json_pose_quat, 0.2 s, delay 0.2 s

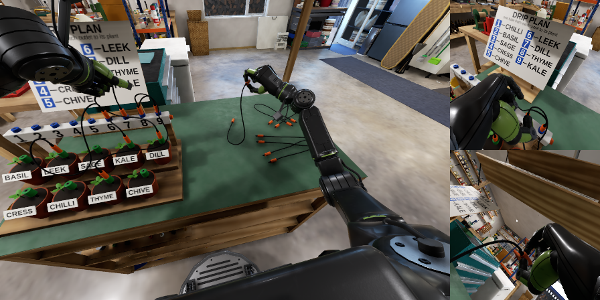R 662 -221 231, 79 45 -41, 19 45 87, 2, tips 19 34 106, 18 57 108, 7 45 62, -10 43 55, -22 42 50. L 558 173 306, 54 -44 -72, -63 -78 0, 20, tips 17 -23 106, 17 -71 108, 6 -44 74, -10 -40 66, -22 -39 60. Base. Camera 101 -17 491, 65 -14 -74, -21 -98 0
{"right": {"position": [0.662, -0.221, 0.231], "rotation": [0.341, 0.309, 0.780, 0.425], "gripper": 0.002, "thumb": [0.019, 0.034, 0.106], "index": [0.018, 0.057, 0.108], "middle": [0.007, 0.045, 0.062], "ring": [-0.010, 0.043, 0.055], "little": [-0.022, 0.042, 0.050]}, "left": {"position": [0.558, 0.173, 0.306], "rotation": [0.126, 0.873, -0.309, 0.356], "gripper": 0.020, "thumb": [0.017, -0.023, 0.106], "index": [0.017, -0.071, 0.108], "middle": [0.006, -0.044, 0.074], "ring": [-0.010, -0.040, 0.066], "little": [-0.022, -0.039, 0.060]}, "base": [0.000, 0.000, 0.000]}

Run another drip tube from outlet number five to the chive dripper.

{"right": {"position": [0.660, -0.208, 0.333], "rotation": [0.374, 0.351, 0.725, 0.460], "gripper": 0.000, "thumb": [0.019, 0.041, 0.103], "index": [0.019, 0.051, 0.104], "ring": [-0.010, 0.043, 0.056], "little": [-0.022, 0.042, 0.051]}, "left": {"position": [0.553, 0.106, 0.291], "rotation": [0.141, 0.862, -0.340, 0.350], "thumb": [0.016, -0.023, 0.106], "index": [0.016, -0.071, 0.107], "little": [-0.021, -0.039, 0.060]}}
